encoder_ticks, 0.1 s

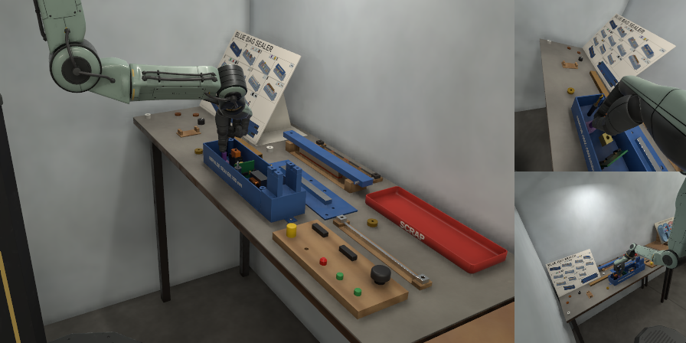R joints 15 -1 86 40 -72 -61, 496 42 80, -7 17 -98, 76 65 6, 0, tips 20 46 149, 22 62 150, 8 52 89, -14 49 80. Torso joints 836. Base. Camera -225 -1154 671, 51 74 -43, 83 -56 2
2215,2032,3030,2506,1234,1358,0,20,46,149,22,62,150,8,52,89,-14,49,80,836,0,0,2048

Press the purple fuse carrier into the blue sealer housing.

2215,2033,3028,2506,1235,1358,0,20,51,148,23,59,149,8,52,87,-14,49,77,836,0,0,2048
